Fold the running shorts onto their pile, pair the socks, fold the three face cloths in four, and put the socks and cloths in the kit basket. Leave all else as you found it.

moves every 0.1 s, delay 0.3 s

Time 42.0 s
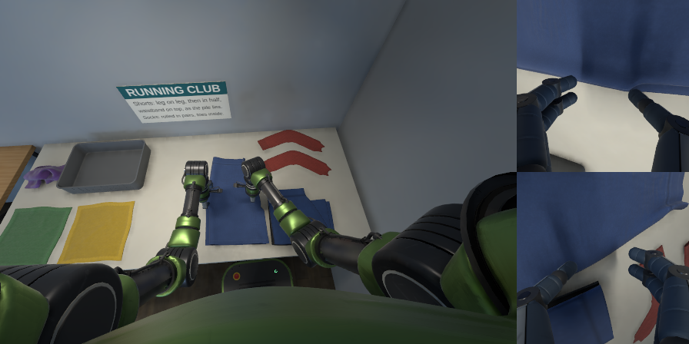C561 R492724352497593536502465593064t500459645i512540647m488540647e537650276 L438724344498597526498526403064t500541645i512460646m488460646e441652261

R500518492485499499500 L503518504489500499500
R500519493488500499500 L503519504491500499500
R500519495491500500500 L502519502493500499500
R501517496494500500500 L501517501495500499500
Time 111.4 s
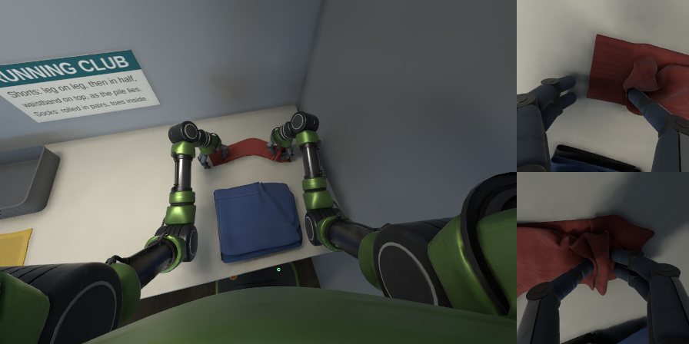C561 R522685376500600500594500466024t500480645i512520646m488521647e547647286 L452685368501600500585500553065t500541646i512459646m488459647e440647274

R500495500t500492500i500506500m500506500 L502494501
R500495499t500497500i500503500m500503500 L502494501i500501500
R500494499t500496500i500506500m500507500 L502494500
R501494499t500499500i500504500m500504500 L502493500
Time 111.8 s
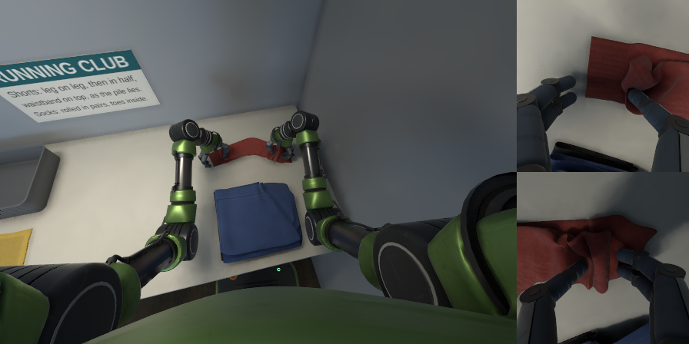C561 R522684376500600500594500466035t500472646i512525647m488525647e547647286 L453683369500600500585500553065t500541645i512459646m488459647e440647275

R501493499t500495500i500506500m500506500 L501492500t500496500i500503500m500503500
R501493499t500498500i500503500m500503500 L501492500t500497500
R501492499t500494500i500506500m500506500 L501492500t500493499i500505500m500505499
R501491498t500497500i500503500m500503500 L501492500t500498500i500502500m500502500
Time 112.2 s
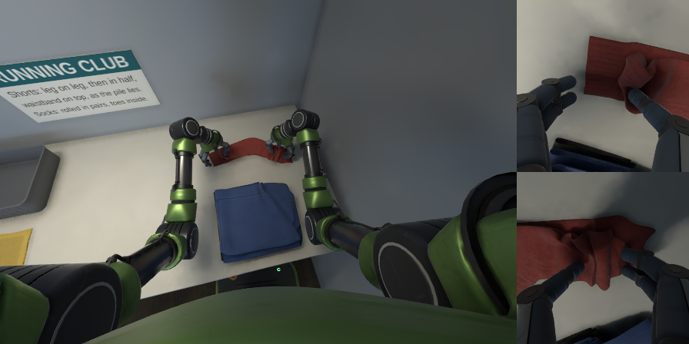C561 R522682376500600500594500466046t500468646i512531647m488531647e547647286 L453681369500600500585500553065t500541645i512460646m488459647e440647276

R501490498t500494500i500506500m500506500 L501492500t500495500i500504500m500504500
R502490498t500497500i500503500m500503500 L501492499t500490498i500508499m500508499
R502490499t500495500i500506500m500506500 L501492499t500498500i500502500m500502500
R502491499t500497500i500503500m500503500 L501493499t500493499i500506500m500506500
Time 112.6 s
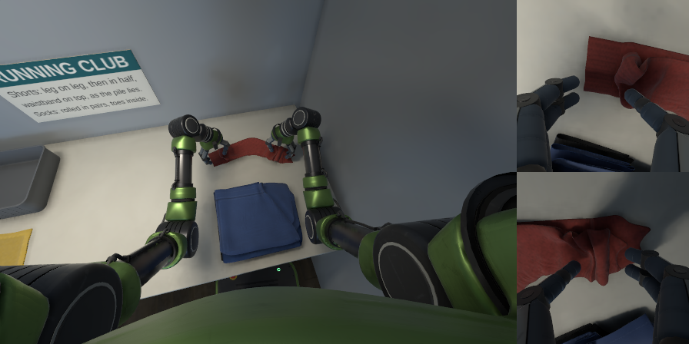C561 R522680376500600500594500466055t500463646i512535647m488535647e547647286 L454679370500600500585500553056t500536645i512463646m488463646e441646277

R501492499t500496500i500504500m500504500 L500494499t500504501i500499501m500499501
R501494499i500503500 L500495499
R500495499
hold
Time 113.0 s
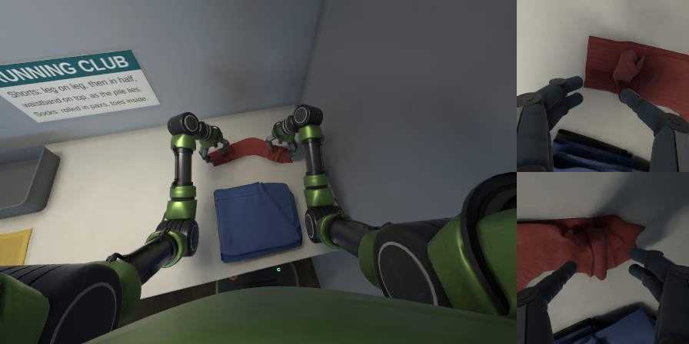C561 R523676375500600500594500466065t500458646i512540647m488541647e548647287 L454676370500600500585500553044t500530645i512469646m488469646e441646277

hold
hold
R500500499 L499499500i500501500m500501500
L498499500501500499500t500495499i500504499m500504499
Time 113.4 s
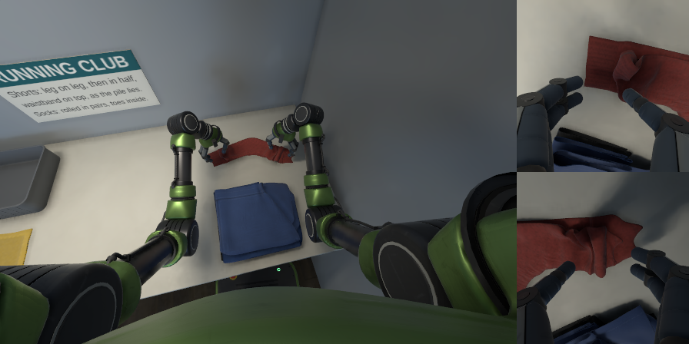C561 R523675375500600500594500466069t500456646i512543647m488542647e548647287 L454675370500600500585500553049t500534645i512467647m488467647e441646278

L498499501502500498500t500497500i500504500m500504500
L497500501502500497500t500493499i500506499m500506499
L497500502502501497500t500483496i500513497m500513497
L496500502502501497500t500496500i500505500m500505500
L497500502502501497500t500500501i500501501m500501501
L497500502502500497500t500495500i500505500m500505500
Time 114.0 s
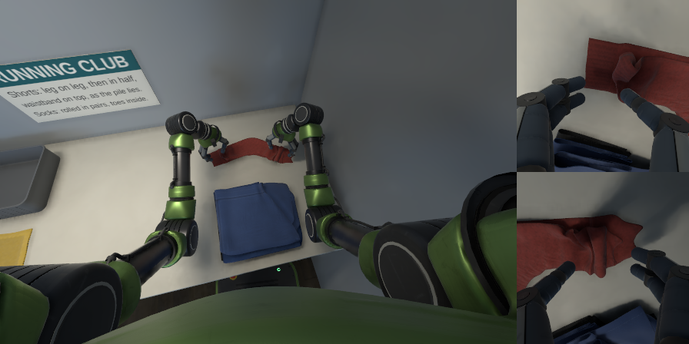C561 R523675375500600500594500466069t500456646i512543647m488542647e548647287 L454675370502600501585498553043t500531645i512470646m488470646e440646277

L497500501502500498500t500500502i500502501m500502501
L497500501502501498500t500495499i500505499m500505499
L497501502502501497500t500486495i500512497m500512497
L497501502502502497500t500498500i500501500m500501500
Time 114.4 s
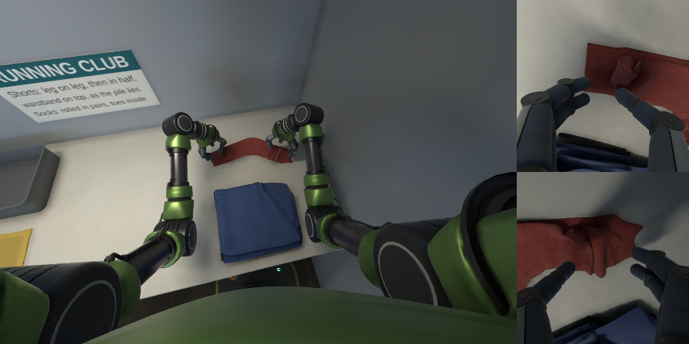C561 R523675375500600500594500466069t500456646i512543647m488542647e548647287 L452675371506600504585493552029t500523644i512477646m488477646e439646277

L498502502t500495499i500504499m500504499
L498502502501502498500t500504503i500499502m500499502
L499503502501502498500t500500501i500501500m500501500
L499505503501503498500t500491497i500508498m500508498
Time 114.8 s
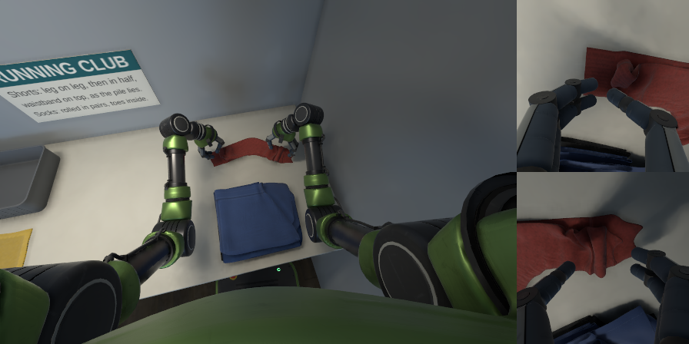C561 R523675375500600500594500466069t500456646i512543647m488542647e548647287 L451676372509599506585489551009t500513642i512486644m488486644e438646277

L500510502t500500501i500500501m500500501
L500514502501503500500t500494498i500505499m500505499
L501516500t500503503i500499502m500499502
L501515500500502500500t500496499i500504499m500504499
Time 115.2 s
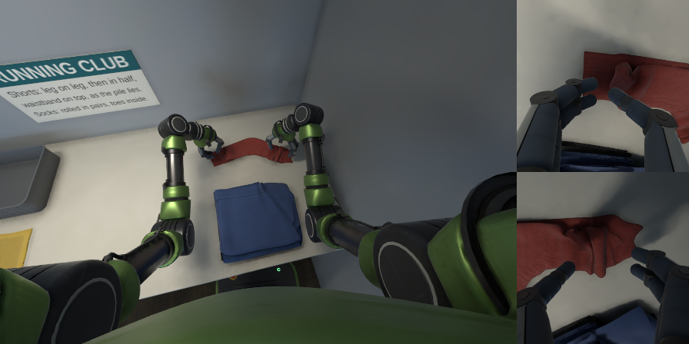C561 R523675375500600500594500466069t500456646i512543647m488542647e548647287 L451677373512599507586486548010t500513644i512487645m488487645e437646278

L501512500t500487494i500510496m500510496
L501508500500501500500t500502501i500499501m500499501
L500505499
L500502499
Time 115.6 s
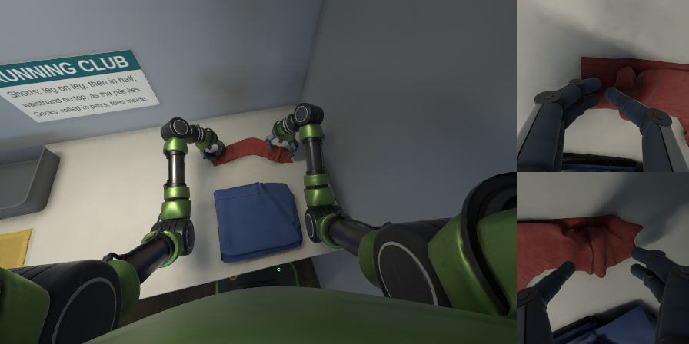C561 R523675375500600500594500466069t500456646i512543647m488542647e548647287 L451682374512599507588486546005t500511644i512489646m488489646e437646277

hold
hold
Li500498501m500498501
hold
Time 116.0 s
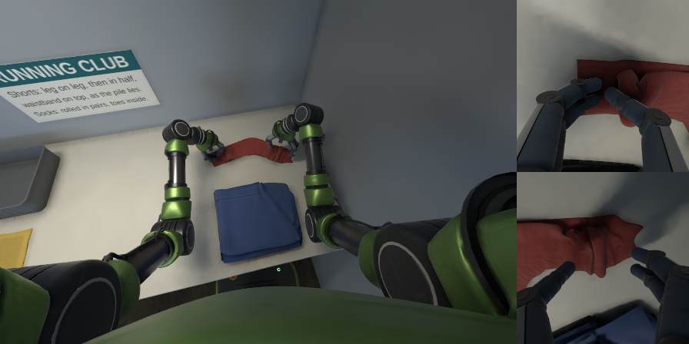C561 R523675375500600500594500466069t500456646i512543647m488542647e548647287 L451685374512599507588486545005t500512645i512490646m488490646e438646278

L500500499i500498501m500497501
L500502499i500498500
L498502498i500497500
L494502497
L488502496i500497501m500497501
L482501495
L478501494m500496501
L475501494
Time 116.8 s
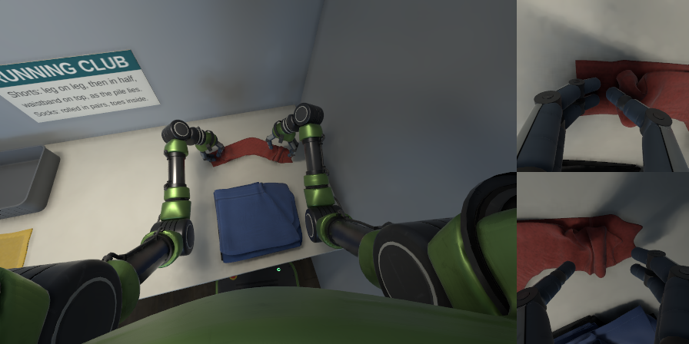C561 R523675375500600500594500466069t500456646i512543647m488542647e547647288 L450685374512599507588486545007t500513645i512488646m488489646e437646278

L475501493i500497502m500496502
L475501493m500496502
L476501493m500496502
L476502493500499500500
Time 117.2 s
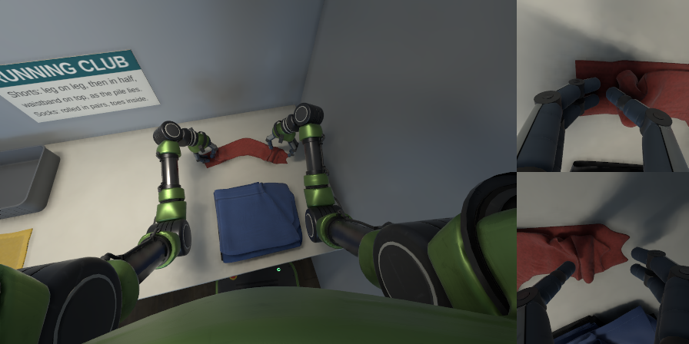C561 R523675375500600500594500466069t500456646i512543647m488542647e548647288 L442685373512599507588486545007t500513645i512488646m488489646e435646277

L476502493
L475502493
L475502493500499500500
L476502494m500495502
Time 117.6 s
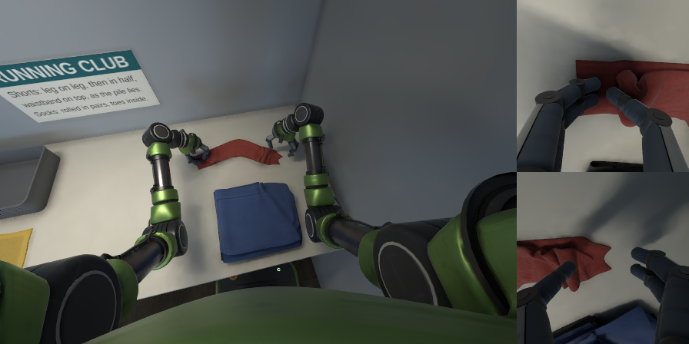C561 R523675375500600500594500466069t500456646i512543647m488542647e548647288 L434685371512599507588486546007t500513645i512488647m488488646e432646276

L477502494500498500500i500496502
L479502494
L482502495
L486502496
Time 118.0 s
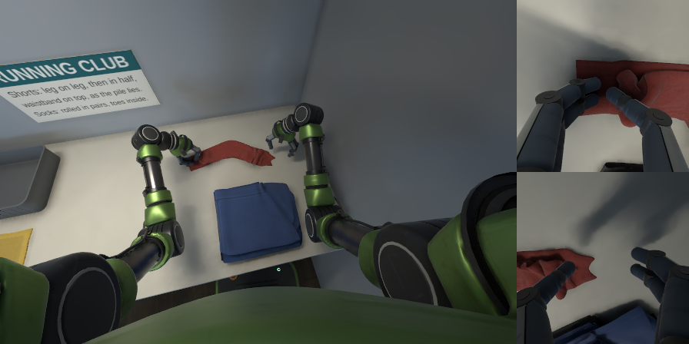C561 R523675375500600500594500466069t500456646i512543647m488542647e548647288 L425685369512599507587486546007t500513645i512489647m488488646e430646275

L491502497i500495501m500495502
hold
hold
hold
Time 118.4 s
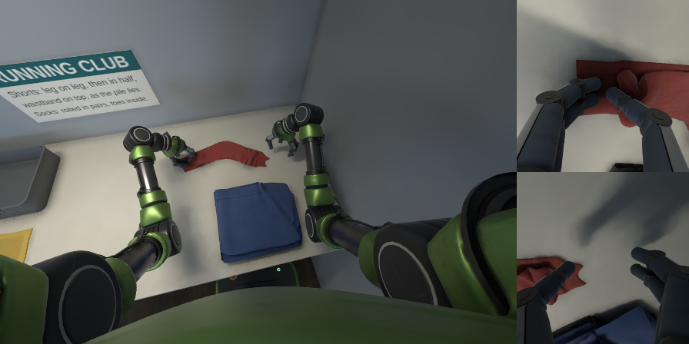C561 R523675376500600500594500466069t500456646i512543647m488542647e548647288 L420685368512599508587485547007t500513645i512489647m488488646e428646275

L493502497499499500500
L485502495
L475502492500498500500m500494502
L468501490500498500500
L464501489500498500500
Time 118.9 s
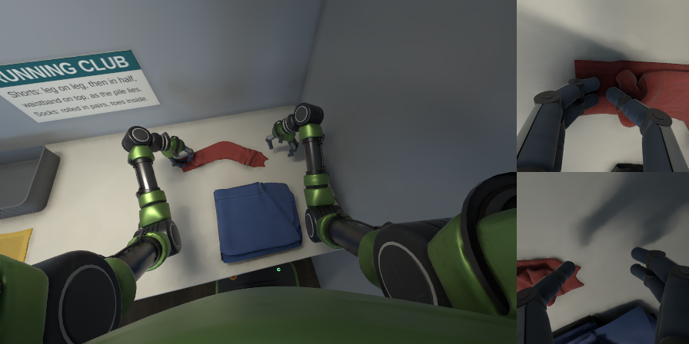C561 R523675375500600500594500466069t500456646i512543647m488542647e547647288 L418685368512599507587486548008t500513645i512487646m488488646e427646275

L463501489500498500500
L463502488500498500500
L463501487500497500500
L463501486i500497502
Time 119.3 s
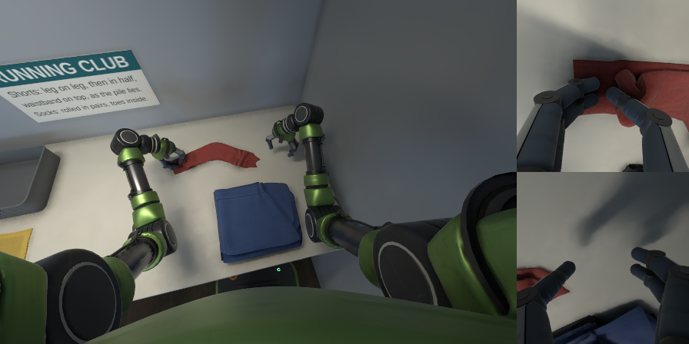C561 R523675375500600500594500466069t500456646i512543647m488542647e548647288 L408685365512599507586486550008t500513645i512487647m488488647e424645275

L464501487500497501500i500498502
L464502486
L464502486500497500500i500498501
L464502485500497500500m500496502
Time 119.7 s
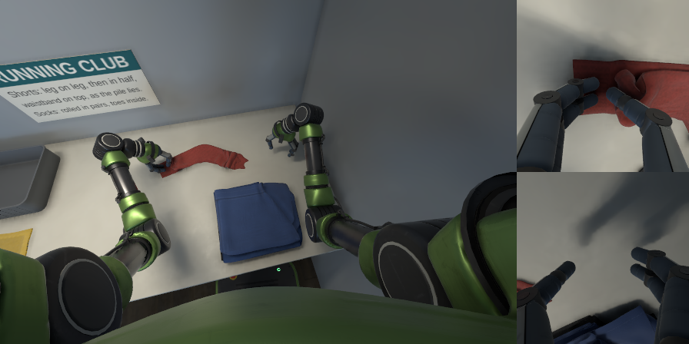C561 R523675375500600500594500466069t500456646i512543647m488542647e548647288 L395685361512599508584486552009t500513645i512487647m488487647e419644275

L464502484500497500500
L465501483499497500500
L466501481499497500500m500496502
L467501479500497500500i500496501
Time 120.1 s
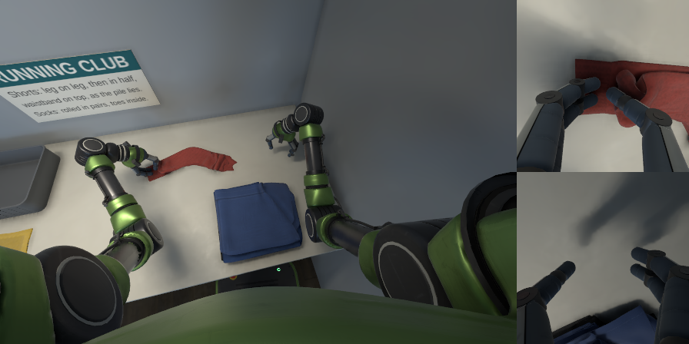C561 R523675375500600500594500466069t500456646i512543647m488542647e548647288 L383685357512599508582486555008t500513645i512488647m488487647e414643274

L468502477500497501500m500496501
L469502476500496501500
L470501476
L470501475500497500500
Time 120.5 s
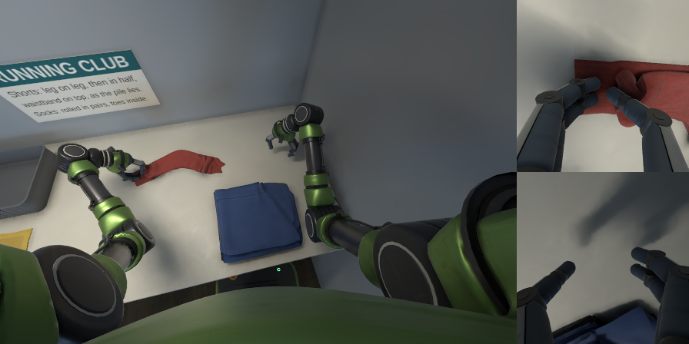C561 R523675375500600500594500466069t500456646i512543647m488542647e548647288 L371685351512599508580486558008t500513645i512488647m488488647e409641273

L470501475500497500500
L470501474500496500500i500497501
L471501474500496500500
L472501473500496500500
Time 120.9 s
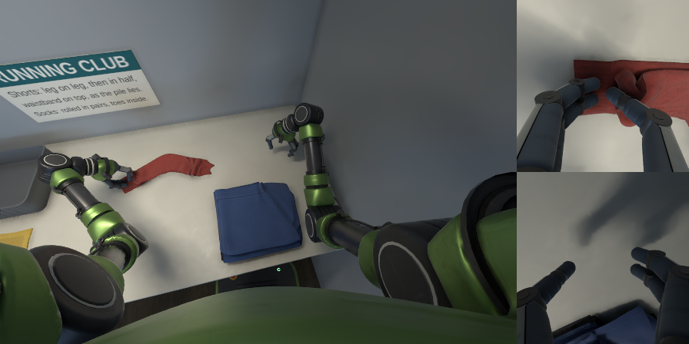C561 R523675376500600500594500466069t500456646i512543647m488542647e548647288 L360685343511599509578486561008t500513645i512488647m488488647e405641271

L472501473499496500500
L473501472499496500500
L473501471500496500500
L474501471500496500500
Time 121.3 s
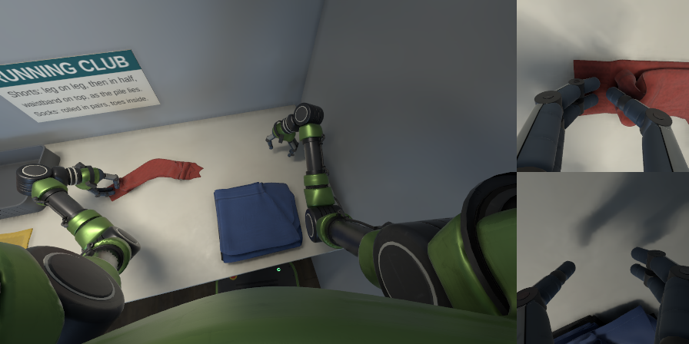C561 R523675376500600500594500466069t500456646i512543647m488542647e548647288 L349685334511599510575486564008t500513645i512488647m488488647e401640268

L475501471500496500500
L478501472
L481501475500497500500
L485501479
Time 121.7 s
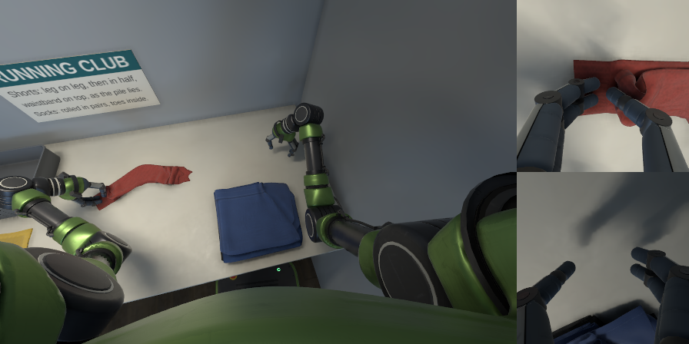C561 R523675376500600500594500466069t500456646i512543647m488542647e548647288 L340685325510599510572486568008t500513645i512488647m488488647e396638265

L489501484500498500500
L494501490
L497501495
Lm500497502
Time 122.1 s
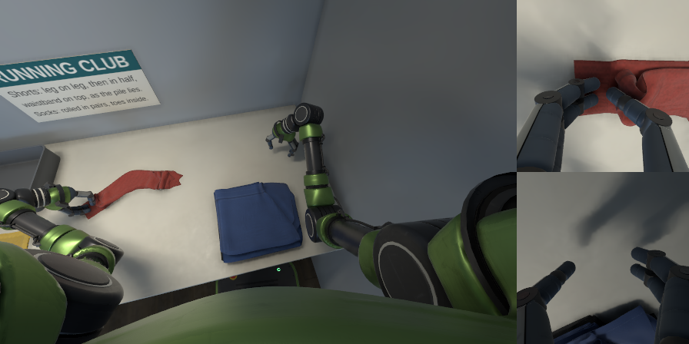C561 R523675376500600500594500466069t500456646i512543647m488542647e548647288 L332685316510599511570485570008t500513645i512488647m488488647e393637262

hold
hold
L501495499
L501489499t500501500m500495501
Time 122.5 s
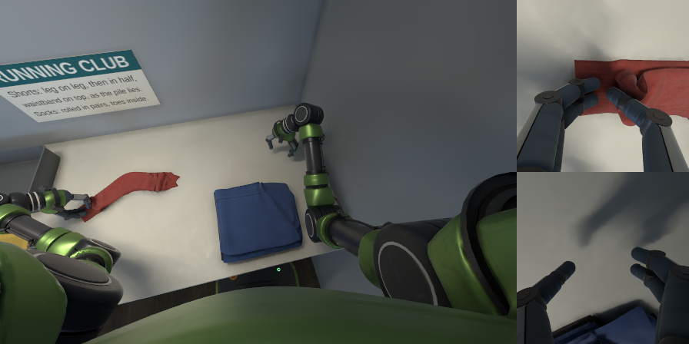C561 R523675376500600500594500466069t500456646i512543647m488542647e548647288 L330685314510599511569486571008t500513645i512488647m488488647e392637261

L501480498499499501500i500498500
L501473497498498502500t500503500i500498499m500497499
L501472495496496503500i500499499m500500499
L501475493495495505500t500504500i500498500m500499499
L501481493494494505500
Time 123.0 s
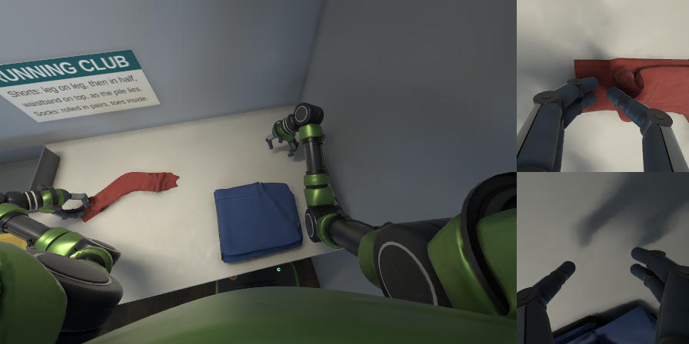C561 R523675376500600500594500466069t500456646i512543647m488542647e548647288 L331682314510599510569486571011t500514645i512485647m488484648e392637261

L501486493495494505500t500503500i500498500m500498500
L501491494496495504500
L500494495497497503500m500499500
L500496497498498502500
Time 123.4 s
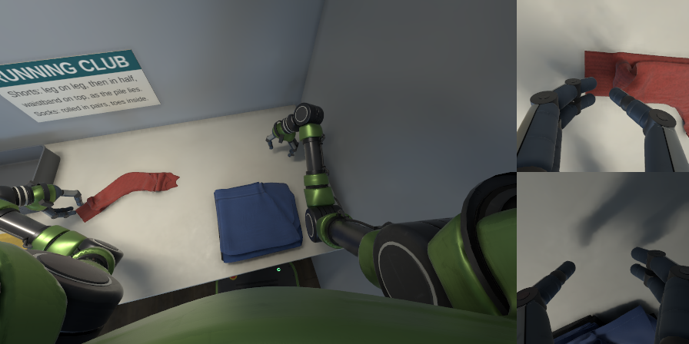C561 R523675376500600500594500466069t500456646i512543647m488542647e548647288 L330673312504600505565494575016t500517645i512484647m488483647e393638261

hold
hold
hold
hold
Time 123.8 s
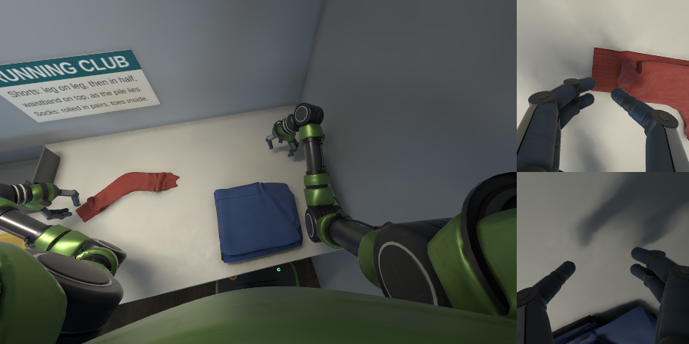C561 R523675376500600500594500466069t500456646i512543647m488542647e548647288 L330671310500600501562499579019t500519645i512482647m488482647e395639261

hold
L502499500
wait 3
R501499499 L501498499
R501495499e500495501 L501494499e499495501
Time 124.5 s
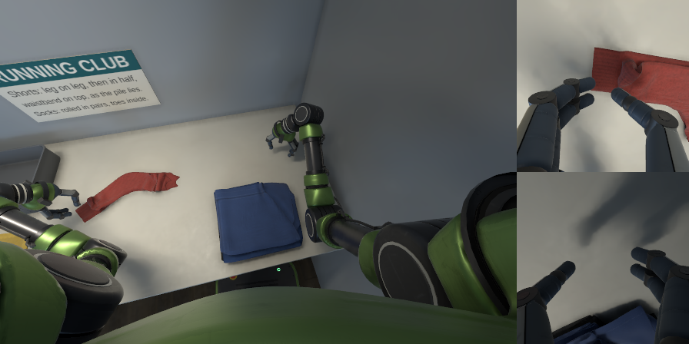C561 R523675376500600500594500466069t500456646i512543647m488542647e548647288 L330671310500600500561500579020t500519645i512482647m488482647e395639261

R501487499e500487501 L501487499e499487501
R501478499e500479501 L501478499e499479501
R501471499e500474502 L501470499e499474501
R501468499e500473503 L501467499e498472501
R501470499e500473503 L501469499e498473501
R501473499e500474502 L501472499e499474501
